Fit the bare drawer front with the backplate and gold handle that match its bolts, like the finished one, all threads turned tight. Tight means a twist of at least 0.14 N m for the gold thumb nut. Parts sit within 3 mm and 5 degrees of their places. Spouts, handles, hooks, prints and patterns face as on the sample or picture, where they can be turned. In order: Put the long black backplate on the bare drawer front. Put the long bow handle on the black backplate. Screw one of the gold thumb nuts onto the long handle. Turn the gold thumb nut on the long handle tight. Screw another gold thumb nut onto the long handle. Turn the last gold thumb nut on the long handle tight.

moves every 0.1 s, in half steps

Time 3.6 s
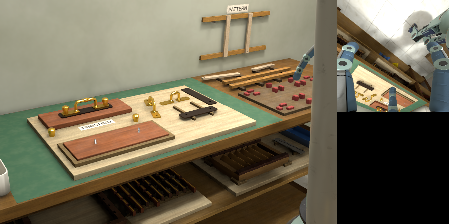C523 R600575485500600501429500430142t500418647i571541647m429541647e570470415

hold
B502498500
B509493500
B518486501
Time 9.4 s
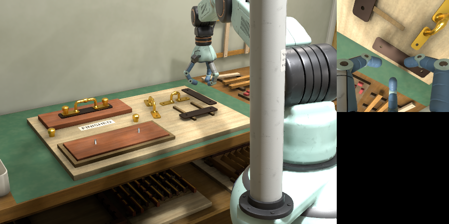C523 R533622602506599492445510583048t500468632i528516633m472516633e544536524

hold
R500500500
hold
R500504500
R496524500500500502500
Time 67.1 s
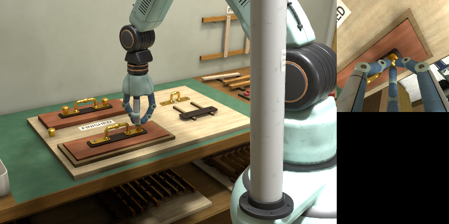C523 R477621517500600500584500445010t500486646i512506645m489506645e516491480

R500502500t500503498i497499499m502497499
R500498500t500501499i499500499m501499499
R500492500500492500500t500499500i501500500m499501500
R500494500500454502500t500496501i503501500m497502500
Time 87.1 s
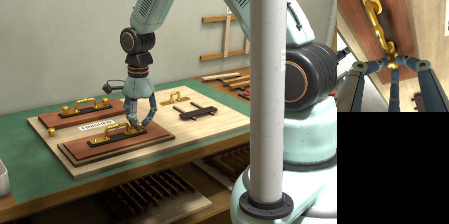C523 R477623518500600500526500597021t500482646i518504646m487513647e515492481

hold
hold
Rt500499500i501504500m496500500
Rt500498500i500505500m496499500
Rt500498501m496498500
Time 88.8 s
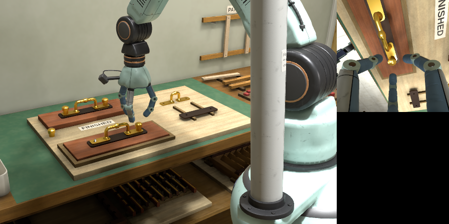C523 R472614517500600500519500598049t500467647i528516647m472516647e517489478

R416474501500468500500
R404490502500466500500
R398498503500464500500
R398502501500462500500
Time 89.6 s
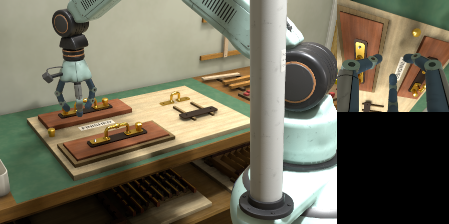C523 R430612518501600500466500594050t500467647i529516647m472517647e497508478

R402510500500464502500
R408516502500464502500
R434526502500464502500
R460534501500466502500
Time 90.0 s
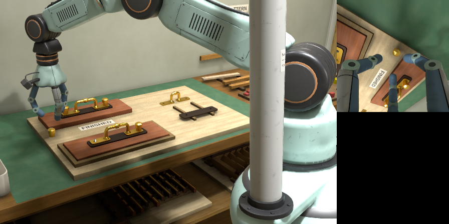C523 R413617518500600500442501581050t500467647i529516647m472517647e486526479

R482522502500478502500
R494508501
hold
hold
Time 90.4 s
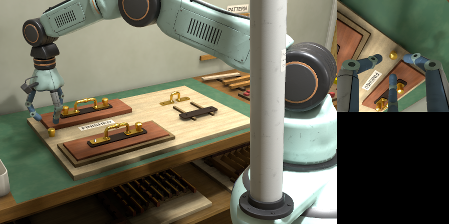C523 R411619518500600500437500577050t500467647i529516647m472517647e485531479

R498514500t500505500i495497500m504497500
R498530500
R498540498t500505500m504497500
R498536500t500505500i495497500m505497500
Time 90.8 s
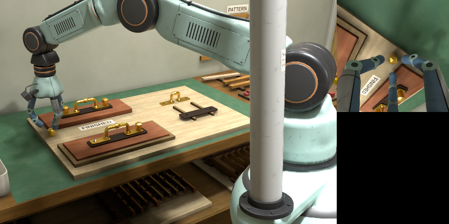C523 R411625518500600500437500578040t500472647i524514647m475514647e484534479

R500530500502500500500t500505500i495497500
R500520500t500505500m505498500
R500510500t500505500i495497500m505497500
R500504500t500505500i495497500m505497500
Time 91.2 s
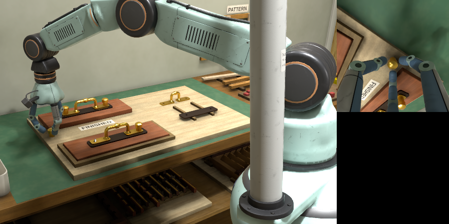C523 R411629518500600501437500578028t500478647i519511647m481511647e483537479

Rt500505500i495497500m505497500
Rt500505500i495497500m505497500
Rt500505500i495497500m505497500
Rt500501500i499499500m501499500
Rt500505497i493496496m506496496
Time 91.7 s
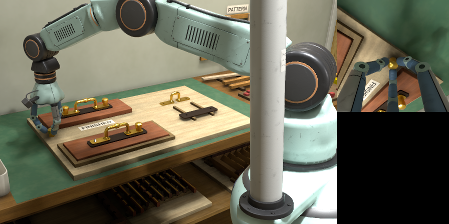C523 R411629518500600501437499578019t500482647i515509648m484509648e483536479

Rt500509495i488493493m512493493
R500498500t500513493i484491490m516491490
R500486500t500512494m515492491
R500472500t500511495m515492492
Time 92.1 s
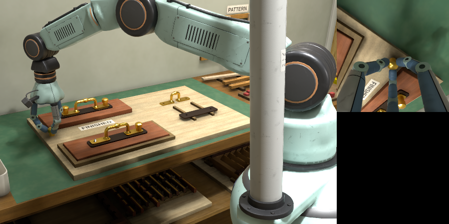C523 R411628518500600501437500578017t500484646i514508646m485508646e483536479

R506450497500490500500
R513432493500480500500i486492492
R538432479500474500500
R563444464500470500500
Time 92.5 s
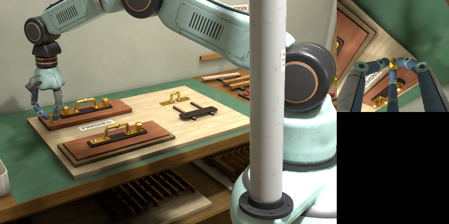C523 R413617516500600501430499571017t500483646i514508646m485508646e487522477

R580464455500468500500
R588484452498468498500
R590498450498468498500
R586506452500468498500
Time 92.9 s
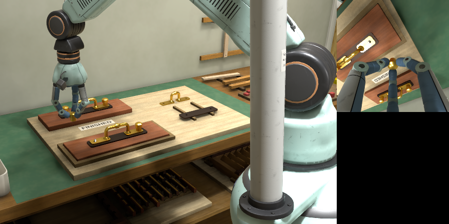C523 R433611506499600501413499550017t500483646i514508646m485508646e498501472

R577518457500468498500
R561530465498468498500
R536532479498468498500
R515530493500470498500
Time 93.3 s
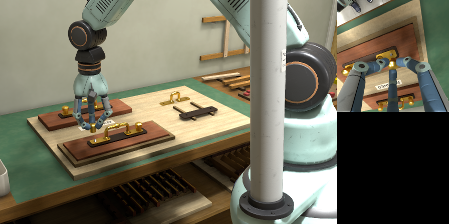C523 R446616498499600501404499527017t500483646i514508646m485508646e503494470

R504518500500482498500
hold
hold
R500506498
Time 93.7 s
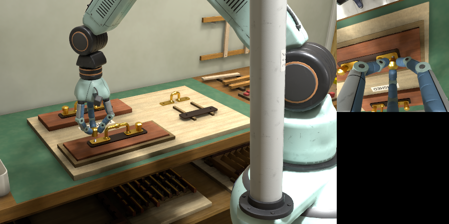C523 R447619498500600501402500519017t500483646i514508646m485508646e503495470

R500512498
R500514500
R500512500
R500508500
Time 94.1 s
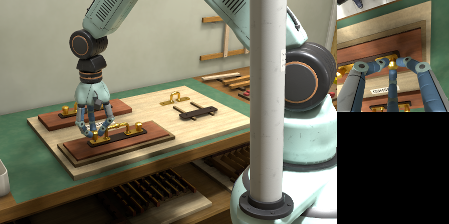C523 R447621498500600500402500519017t500483646i514508646m485508646e501497471

R500506500500502502500
R500502500500514502500
R500500500500530500500
R500502500498560500500
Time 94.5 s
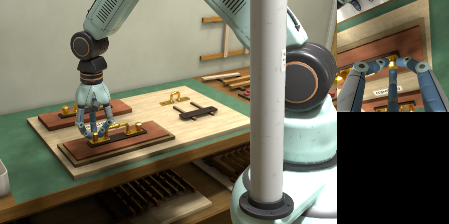C523 R447622498499600501405499530017t500483646i514508646m486508646e501497471

R500500500500588500500
R500500500500602500500
R500500500500602500500
R500500500500602500500
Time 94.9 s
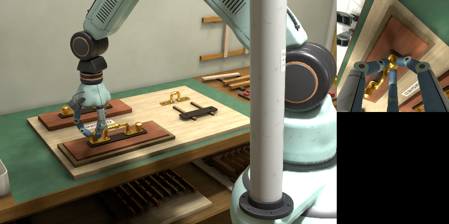C523 R447622498499600500447499585017t500483646i514508646m486508646e501497471

R500500500500604500500
R500500500500604500500
R500500500500602500500
R500502500500602502500i484493492m512490493
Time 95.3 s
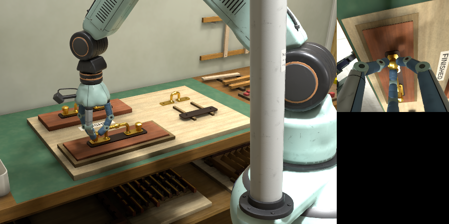C523 R447622498500600500520500598017t500483646i515507646m486509646e501497471

R500500500500604502500
R500500500500604500500
R500500500500602500500
R500500500500602500500
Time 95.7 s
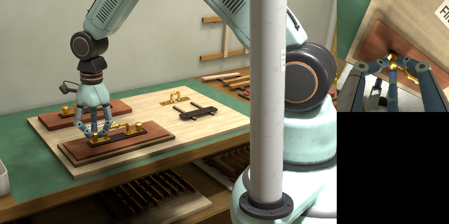C523 R447622498499600500583500556017t500483646i514507646m486508646e501497471

R500500500500604500500
R500500500500604500500
R500500500500596500500
R500500500500560500500
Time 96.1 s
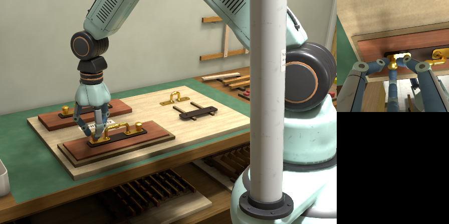C523 R447622498499600500599501484017t500483646i514507646m486508646e501497471

hold
hold
R500500500500500500500
Rt500509496i488495494m510493494
R500492500t500503499i496498498m504497498
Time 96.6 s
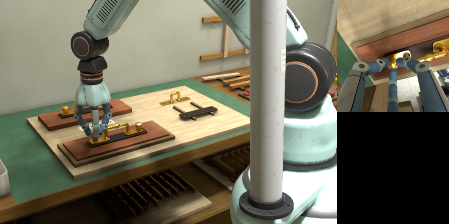C523 R447622498499600500597501474017t500483646i515508646m486508646e501497471

R500486500500492500500t500499500i501500500m499501500
R500488500500454500500t500497500i502501500m498501500
R500492500500414500500m498501500
R500498500500394500500i503502500
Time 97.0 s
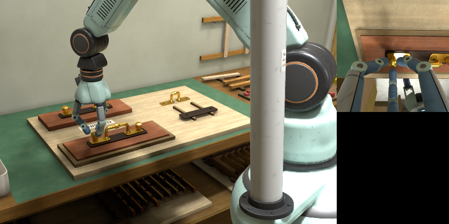C523 R447620498499600500600501507021t500481646i516508646m484509646e502496471

R498500500500388500500m498501500
R500500500500390500500
R500500500500390500500t500499500
R500500500500388500500i500501500
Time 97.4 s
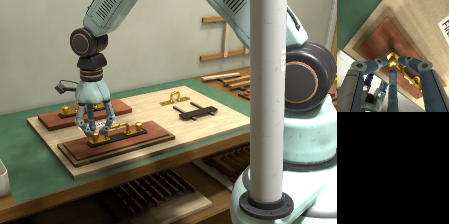C523 R447620498500600500554500584024t500480646i518510646m482510646e502496471

R500500500500388500500
R500500500500390500500
R500500500500390500500
R500500500500390500500
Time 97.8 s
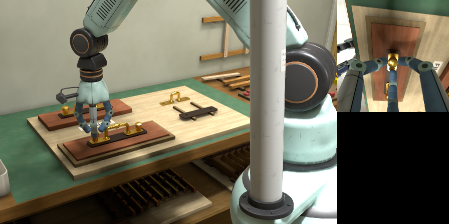C523 R447620498499600501474499597025t500479646i518510646m482510646e502496471

R500500500500388500500
R500500500500390500500
R500500500500390500500
R500500500500388498500
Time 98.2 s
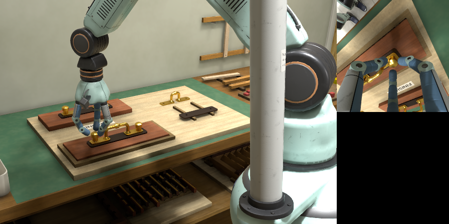C523 R447620498499600501411499547025t500479646i518510646m482510646e502496471

R500500500500390498500
R500500500500390500500
R500500500500388500500
R500500500500390500500
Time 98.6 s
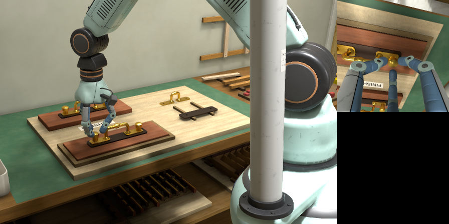C523 R447620498499600500406499466025t500479646i518510646m482510646e502496471

R500500500500390500500
R500500500500390500500
R500500500500388500500
R500500500500390500500
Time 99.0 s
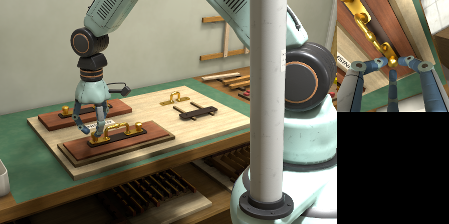C523 R447620498499600500452500412025t500479646i518510646m482510646e502496471

R500500500500390500500
R500500500500390500500
R500500500502390500500
R500500500502388500500
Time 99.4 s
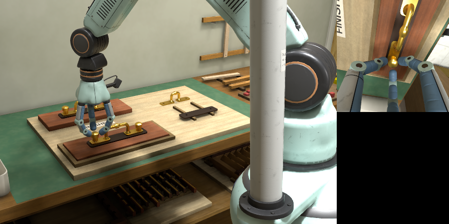C523 R447620498499600500541501409025t500479646i518510646m482510646e502496471

R500500500500394500500
R500504500500424500500
R500506500500460500500
R500504500500484500500
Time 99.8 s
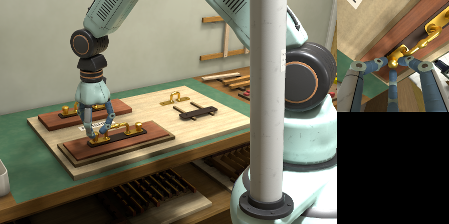C523 R447621498499600500579501438025t500479646i518510646m482510646e502496471

hold
hold
R500504500500512500500t500505500i496498500m504498500
R500506500500530500500
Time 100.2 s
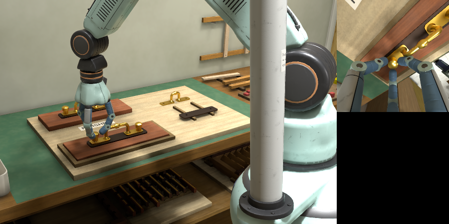C523 R447621498499600500577501436024t500480646i517510646m483510646e502496471

R500504500500562500500i496498500m504498500
R500502500500592500500t500501500i499499500m501499500
R500502500500608500500t500503498i495497497m505496497
R500502500500612500500t500507497i491495495m509494495
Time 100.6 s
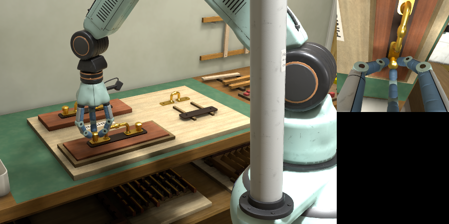C523 R447621498499600500516501401019t500483646i515508647m485509646e502497471

R500500500500610500500t500508496i488494494m511493494
R500500500500610500500m510493495
R500500500500610500500
R500500500500610500500i489495495
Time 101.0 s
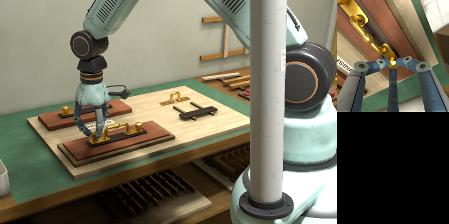C523 R447621498499600501447500415017t500484646i515508646m486509646e502497471

R500500500498612500500
R500500500498610500500
R500500500500610500500
R500500500500610500500
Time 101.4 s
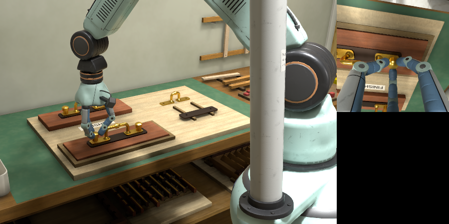C523 R447621498499600500400499492017t500484646i515508646m486508646e502497471

R500500500500610500500
R500500500500610500500
R500500500500612500500
R500500500500610500500
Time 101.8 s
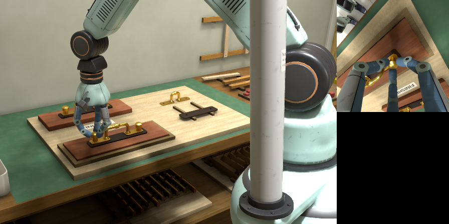C523 R447621498499600500420499560017t500484646i515508646m486508646e502497471

R500500500500610500500
R500500500500612500500
R500500500500612500500
R500500500500610500500
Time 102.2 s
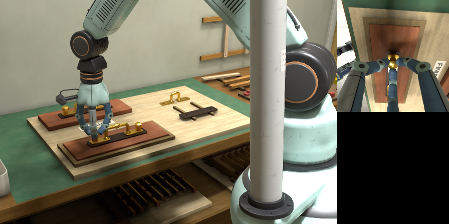C523 R447621498500600500489500599017t500483646i515508646m486508646e502497471

R500500500500610500500
R500500500500610500500
R500500500500612500500
R500500500500612500500
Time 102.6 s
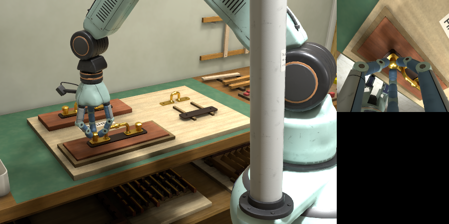C523 R447622498499600500573501568017t500483646i515508646m486508646e502497471

R500500500502610500500
R500500500502610500500
R500500500500610500500
R500500500500602500500
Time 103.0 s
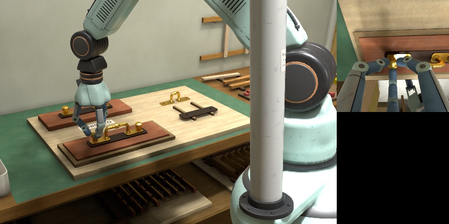C523 R447622498499600500600501493017t500483646i515508646m486508646e502497471

R500500500500564500500
R500500500500524500500
hold
hold
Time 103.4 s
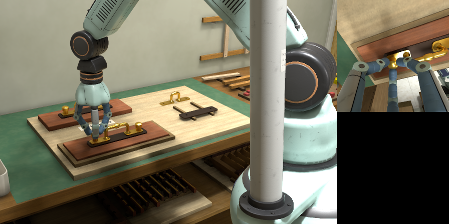C523 R447622498499600500596501474017t500483646i515508646m486508646e501497471

R500494500t500506497i492497496m507495496
R500488500500492500500t500502499i497499499m502498499
R500490500500454500500t500499500i501501500m499501500
R500496500500412500500t500494501i506502501m495503501
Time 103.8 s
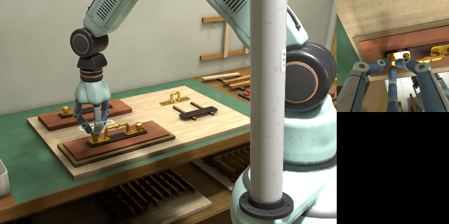C523 R447620498500600500600500497014t500485645i513508645m487507645e502496471

R498500500500394500500t500495501i506503501m495504501
R500500500500390500500t500496501i504502501
R500500500500390500500
R500500500500388500500m499501501
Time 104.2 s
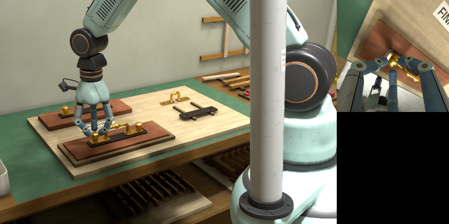C523 R447620498500600500577500564024t500480646i517510646m483510646e502496471

R500500500500388500500
R500500500500390500500
R500500500500390500500
R500500500500388500500
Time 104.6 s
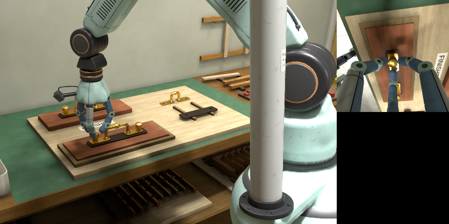C523 R447620498499600501494499600025t500480646i518510646m482511647e502496470

R500500500500388500500
R500500500500390500500
R500500500500390498500
R500500500500390498500
